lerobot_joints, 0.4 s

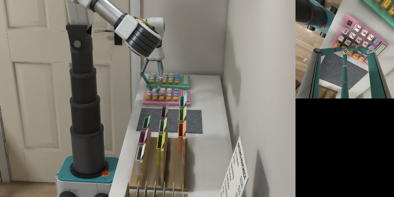R joints 59 30 -103 127 51 -86 100, 335 -9 72, 0 0 -100, 100 3 0, 22, tips 0 -16 200, 16 9 200, -15 9 199. Torso joints 487. Base. Camera 465 -1842 853, -8 91 -41, 100 9 0
{"j1.pos": 59.3, "j2.pos": 30.3, "j3.pos": -102.9, "j4.pos": 127.5, "j5.pos": 51.4, "j6.pos": -85.6, "j7.pos": 100.1, "grip.pos": 13, "thumb_x.pos": 0.0, "thumb_y.pos": -16.4, "thumb_z.pos": 199.6, "index_x.pos": 15.7, "index_y.pos": 9.1, "index_z.pos": 199.5, "middle_x.pos": -15.3, "middle_y.pos": 9.4, "middle_z.pos": 199.4, "t1.pos": 487.5, "forward.pos": 0.0, "left.pos": 0.0, "turn_left.pos": 0.0}

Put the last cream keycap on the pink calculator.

{"j1.pos": 58.5, "j2.pos": 16.9, "j3.pos": -105.9, "j4.pos": 121.6, "j5.pos": 51.2, "j6.pos": -86.9, "j7.pos": 95.5, "grip.pos": 4, "thumb_x.pos": 0.0, "thumb_y.pos": -13.8, "thumb_z.pos": 199.0, "index_x.pos": 11.9, "index_y.pos": 7.2, "index_z.pos": 197.7, "middle_x.pos": -11.7, "middle_y.pos": 7.1, "middle_z.pos": 198.2, "t1.pos": 487.3, "forward.pos": 0.0, "left.pos": 0.0, "turn_left.pos": 0.0}
